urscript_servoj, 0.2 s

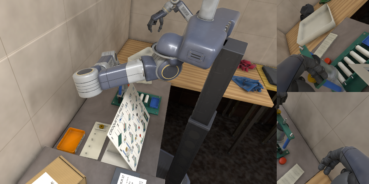R joints 82 72 -54 90 96 -97 -40, 420 -403 1239, 0 0 -100, 71 71 0, 42, tips 15 18 125, 24 76 125, 7 75 125, -10 41 66, -22 39 59. L joints 42 77 -105 102 90 -44 -26, 401 32 1049, 0 0 -100, -14 99 0, 40, tips 15 -19 125, 24 -75 125, 7 -73 125, -10 -40 66, -21 -39 59. Torso joints 756. Base. Camera -123 825 1744, 34 -69 -63, -85 -52 10
servoj([1.4341, 1.2624, -0.9510, 1.5668, 1.6767, -1.6853, -0.6907]) # right
rq_move(143) # right
set_thumb([0.015, 0.018, 0.125]) # right
set_index([0.024, 0.076, 0.125]) # right
set_middle([0.007, 0.075, 0.125]) # right
set_ring([-0.010, 0.041, 0.066]) # right
set_little([-0.022, 0.039, 0.059]) # right
servoj([0.7319, 1.3376, -1.8407, 1.7783, 1.5640, -0.7598, -0.4617]) # left
rq_move(148) # left
set_thumb([0.015, -0.019, 0.125]) # left
set_index([0.024, -0.075, 0.125]) # left
set_middle([0.007, -0.073, 0.125]) # left
set_ring([-0.010, -0.040, 0.066]) # left
set_little([-0.021, -0.039, 0.059]) # left
set_torso([0.756])
set_base([0.000, 0.000, 0.0000])

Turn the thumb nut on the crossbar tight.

servoj([1.4290, 1.2632, -0.9531, 1.5584, 1.6745, -1.6835, -0.6940]) # right
rq_move(142) # right
set_index([0.024, 0.076, 0.126]) # right
set_ring([-0.010, 0.040, 0.065]) # right
set_little([-0.021, 0.039, 0.059]) # right
servoj([0.7034, 1.3245, -1.7981, 1.6693, 1.6063, -0.7852, -0.5090]) # left
rq_move(149) # left
set_middle([0.006, -0.073, 0.125]) # left
set_ring([-0.010, -0.040, 0.065]) # left
set_little([-0.021, -0.040, 0.059]) # left
